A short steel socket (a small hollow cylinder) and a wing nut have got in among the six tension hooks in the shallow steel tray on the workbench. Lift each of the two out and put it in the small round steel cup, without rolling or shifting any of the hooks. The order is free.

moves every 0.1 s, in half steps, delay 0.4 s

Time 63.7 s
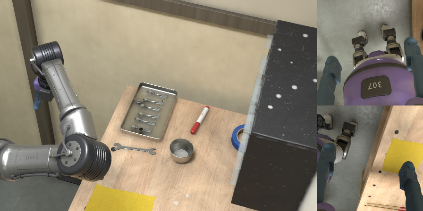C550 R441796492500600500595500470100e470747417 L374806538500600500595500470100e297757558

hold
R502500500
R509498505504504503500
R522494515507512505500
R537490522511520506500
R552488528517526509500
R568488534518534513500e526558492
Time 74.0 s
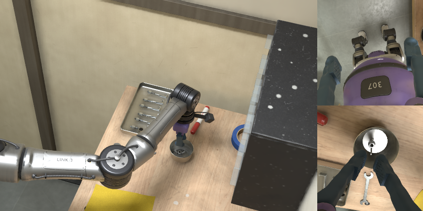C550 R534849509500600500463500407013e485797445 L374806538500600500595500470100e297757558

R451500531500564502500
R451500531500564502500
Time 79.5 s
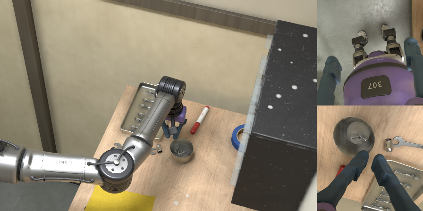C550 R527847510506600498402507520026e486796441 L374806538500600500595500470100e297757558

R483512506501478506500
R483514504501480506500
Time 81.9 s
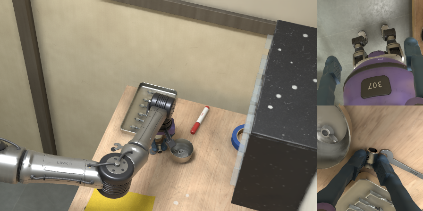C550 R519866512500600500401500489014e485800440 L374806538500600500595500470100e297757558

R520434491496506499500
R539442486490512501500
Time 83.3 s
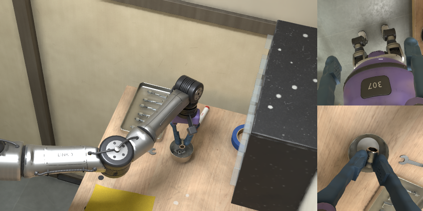C550 R537848505498599483400500509012e485798454 L374806538500600500595500470100e297757558

R499544494
R501534496
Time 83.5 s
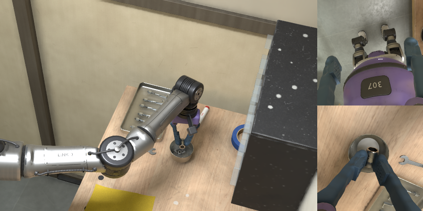C550 R537848505498599483400500510011e485798454 L374806538500600500595500470100e297757558

R500516498
hold
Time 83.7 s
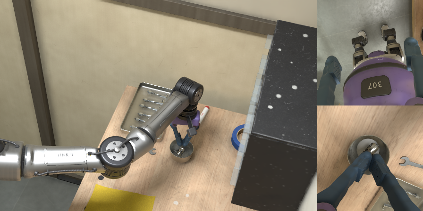C550 R537852504498598483400500509000e485799453 L374806538500600500595500470100e297757558

hold
R500476502
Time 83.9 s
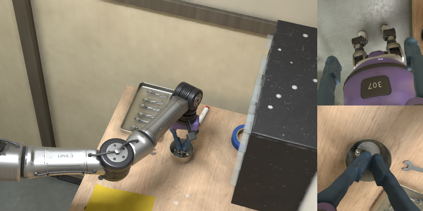C550 R537856503498598483400500510000e485800453 L375806538500600500595500470100e297757558

R499450504500500500540
R488424500500500500540
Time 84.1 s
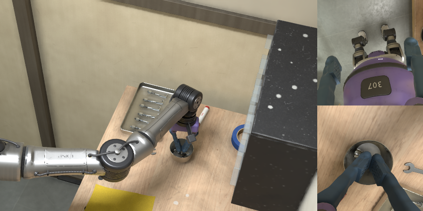C550 R537856503498598483400500510000e485800453 L374806538500600500595500470100e297757558

R472410496500500500540
R452416483500500500540
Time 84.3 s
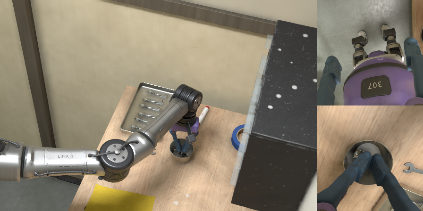C550 R537855503498599483400500510000e485800453 L375806538500600500595500470100e297757558

R435434472498500500540
R440454471498500502540
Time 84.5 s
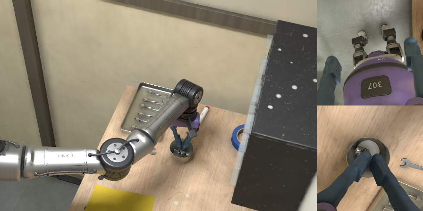C550 R536847504498599483400500510019e485797452 L374806539500600500595500470100e297757558

R455470479499500504520
R477486491
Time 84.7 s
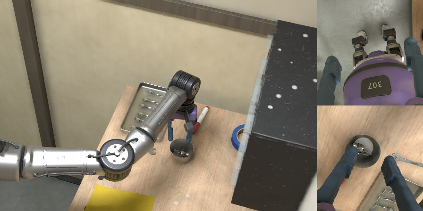C550 R531837502499599483400500509056e486795447 L374806538500600500595500470100e297757558

R492496497
hold
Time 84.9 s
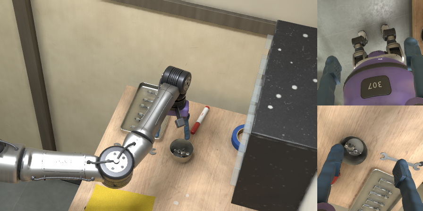C550 R524831499499599483400501509095e486793440 L374806538500600500595500470100e297757558

R500502500500500500500
hold
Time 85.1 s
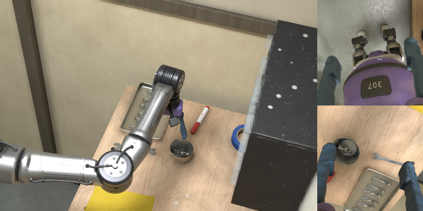C550 R521829498499599483400500509100e486792438 L374806538500600500595500470100e297757558

hold
hold
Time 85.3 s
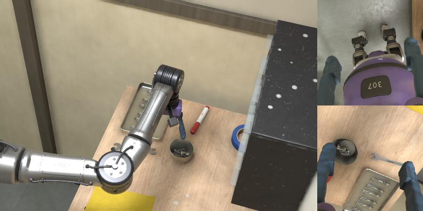C550 R521829497498598483400500509100e486792438 L374806538500600500595500470100e297757558

hold
hold
hold
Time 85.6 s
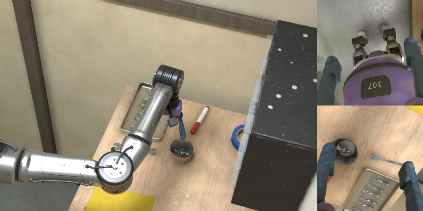C550 R521829497498599483400500509100e486792437 L374806538500600500595500470100e297757558

hold
hold
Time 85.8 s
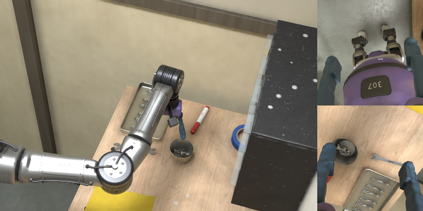C550 R521830497498599483400500509100e486792437 L374806538500600500595500470100e297757558

hold
hold
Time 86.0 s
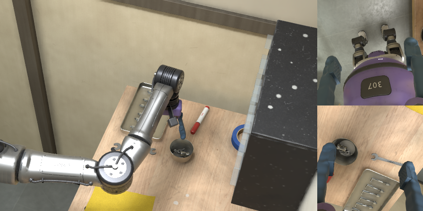C550 R521830497498599483400500509100e486792437 L374806538500600500595500470100e297757558

hold
hold
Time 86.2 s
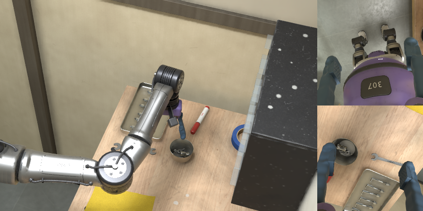C550 R521830497498599483400500509100e486792437 L374806538500600500595500470100e297757558

done
